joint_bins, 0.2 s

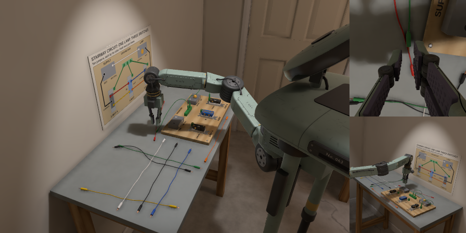R joints 24 105 -89 72 -76 96 101, 815 142 72, 0 0 -100, -78 -63 0, 17. Torso joints 618. Base. Camera -180 715 823, 69 -48 -54, -58 -81 -2

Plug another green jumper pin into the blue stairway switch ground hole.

130 123 124 132 124 122 126 35 128 128 128 128
